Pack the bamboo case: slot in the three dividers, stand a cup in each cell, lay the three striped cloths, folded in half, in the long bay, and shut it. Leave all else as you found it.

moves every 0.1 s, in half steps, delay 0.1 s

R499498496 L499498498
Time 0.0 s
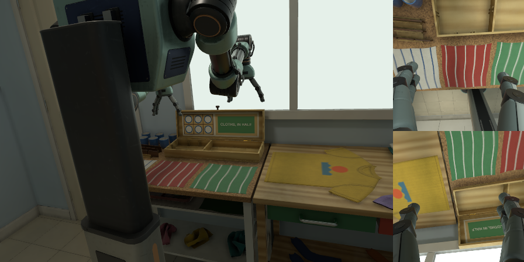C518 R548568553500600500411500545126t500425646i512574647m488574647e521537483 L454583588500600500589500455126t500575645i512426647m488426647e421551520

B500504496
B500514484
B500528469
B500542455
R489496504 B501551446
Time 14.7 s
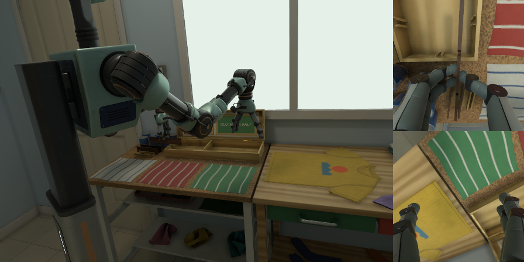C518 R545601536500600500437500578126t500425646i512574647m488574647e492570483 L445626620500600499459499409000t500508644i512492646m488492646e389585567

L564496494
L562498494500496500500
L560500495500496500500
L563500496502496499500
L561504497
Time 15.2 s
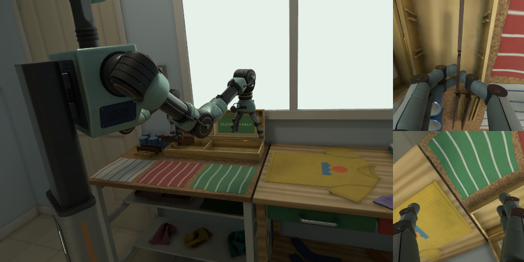C518 R545601536500600500437500578126t500425646i512574647m488574647e492570483 L462626619500600499462499407000t500508644i512492646m488492646e407583565

L554506495500498500500
L541506496500498500500
L527504498
hold
L501498497501498497500
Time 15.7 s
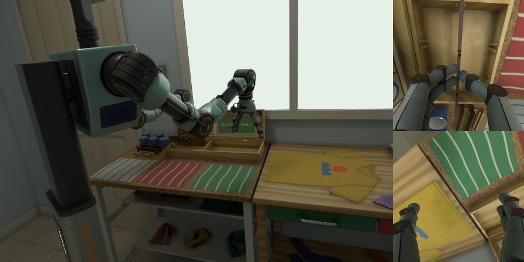C518 R545601536500600500437500578126t500425646i512574647m488574647e492570483 L474628619499600499463499407000t500508644i512492646m488492646e417579565

hold
hold
L499496498
hold
hold
L499502498
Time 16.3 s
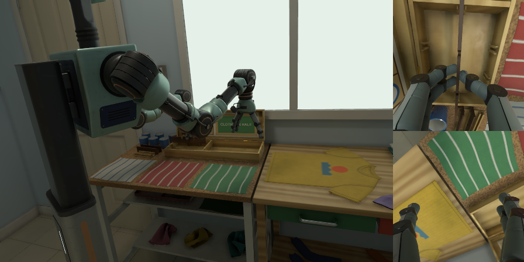C518 R545601536500600500437500578126t500425646i512574647m488574647e492570483 L474628619500600500464500407000t500508644i512492646m488492646e416579564

L499506498
L499508498
L499510498
L499510498
L499508496
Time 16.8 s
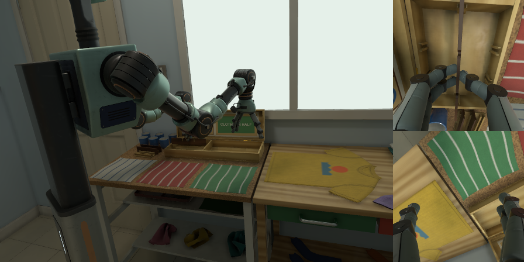C518 R545601536500600500437500578126t500425646i512574647m488574647e492570483 L474631619500600500464500407000t500508644i512492646m488492646e416579564

L497508497
L497510497
L499510498
L499510498
L499508498
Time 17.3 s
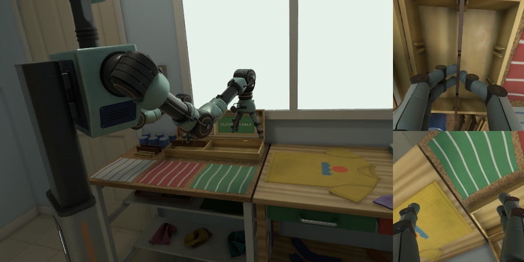C518 R545601536500600500437500578126t500425646i512574647m488574647e492570483 L474634619500600500464500407000t500508644i512492646m488492646e416580564

L499508496
L499508496t500479489i500519490
L499508498
L499508498
L499508498
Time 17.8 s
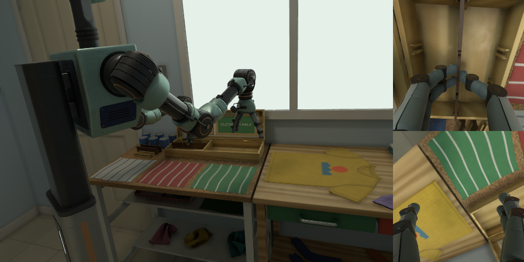C518 R545601536500600500437500578126t500425646i512574647m488574647e492570483 L474637619500600500464500407000t500508645i512492646m488492646e416580564

L497510497
L497510499
L499508498
L499508498
L499508498
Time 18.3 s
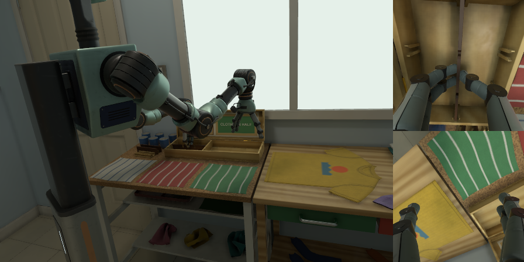C518 R545601536500600500437500578126t500425646i512574647m488574647e492570483 L474641619500600500464500407000t500508645i512492646m488492646e416580563

L499508498
L499498498
hold
L499498498
hold
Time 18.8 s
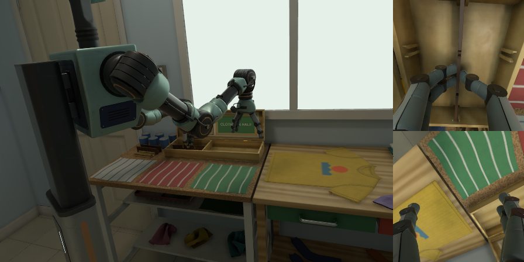C518 R545601536500600500437500578126t500425646i512574647m488574647e492570483 L474641619500600500464500407000t500508645i512492646m488492645e416580563

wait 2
Lt500486493i500512494m500512494
Lt500497499i500503499m500503499
Lt500501500i500499500m500499500
Lt500502500i500498500m500498500
Lt500503500i500497500m500497500
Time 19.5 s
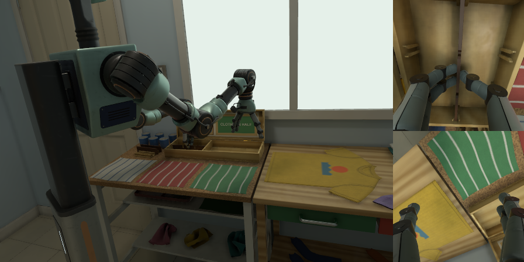C518 R545601536500600500437500578126t500425646i512574647m488574647e492570483 L474641619500600500464500407002t500510645i512490646m488490646e416580563

Lt500503500i500496500m500496500
Lt500503500
Lt500503500i500498500m500498500
Lt500503500i500499500m500499500
Li500499500m500499500
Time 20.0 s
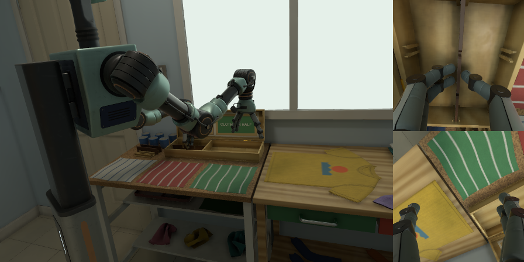C518 R545601536500600500437500578126t500425646i512574647m488574647e492570483 L474641619500600500464500407010t500514645i512487646m488487646e416580563

hold
Lt500501500
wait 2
L499486498
L497472499
L491460499
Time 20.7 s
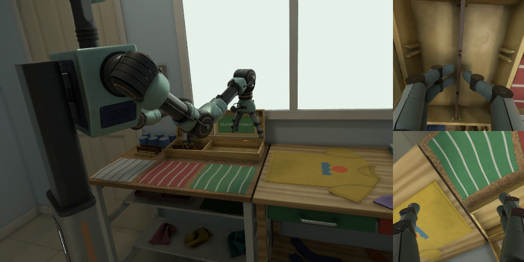C518 R545601536500600500437500578126t500425646i512574647m488574647e492570483 L474638619500600500464500407013t500516645i512486646m488486646e416580564

L484454502500502500500
L469462507
L453476511500504500500
L439486514500506500500
L433494516
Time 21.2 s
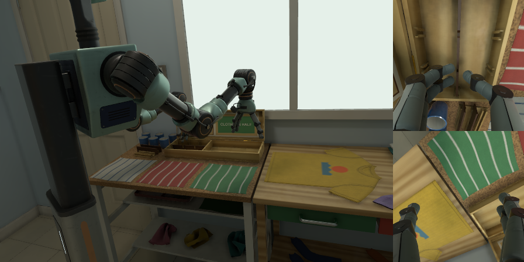C518 R545601536500600500437500578126t500425646i512574647m488574647e492570483 L464630622501600500461500408013t500516645i512486646m488486646e407582566

L432496517500504500500
L430496517501506502500
L430496517501506502500
L432498517498506501500
L430498517498506501500
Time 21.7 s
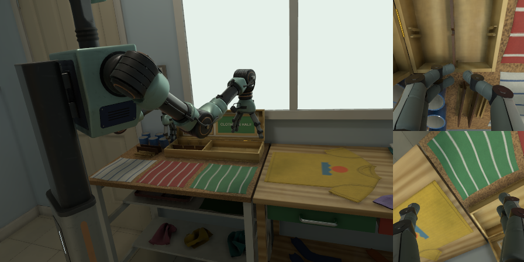C518 R545601536500600500437500578126t500425646i512574647m488574647e492570483 L445630627500600500457500410013t500516645i512486646m488486646e390583570

L430496517500504500500
L432498517500504500500
L435500515500504500500
L442510515500504500500
L452518514
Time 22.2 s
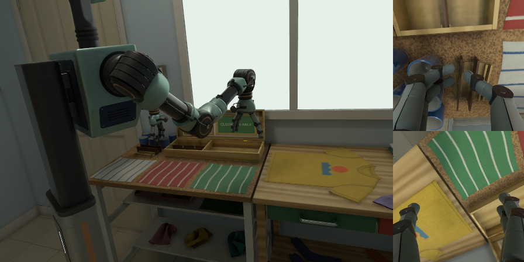C518 R545601536500600500437500578126t500425646i512574647m488574647e492570483 L427631632500600500453500412013t500516645i512486646m488486646e372580574

L467520508500502500500
L479518506
L490508502
hold
hold
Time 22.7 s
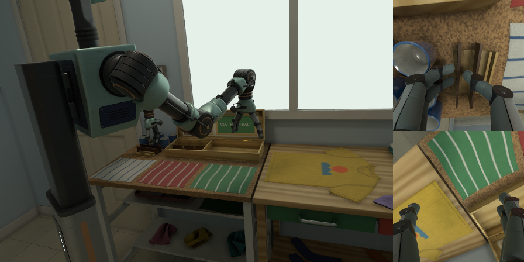C518 R545601536500600500437500578126t500425646i512574647m488574647e492570483 L422635634500600500452500412013t500516645i512486646m488486646e369579574

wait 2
L501500497
L501506497
L501508497
L499508498
L499508498
